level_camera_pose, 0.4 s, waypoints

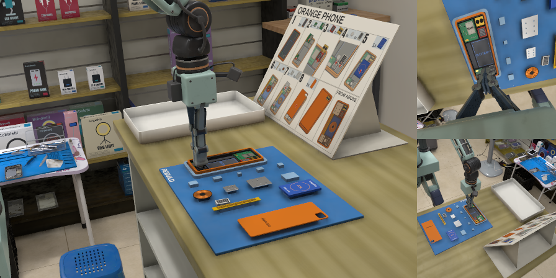R -46 430 1007, 0 100 1, 34 0 -94, 0. Camera 467, -2 36 93, 100 7 0
R489607502500600501534500406000

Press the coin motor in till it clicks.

R489610502
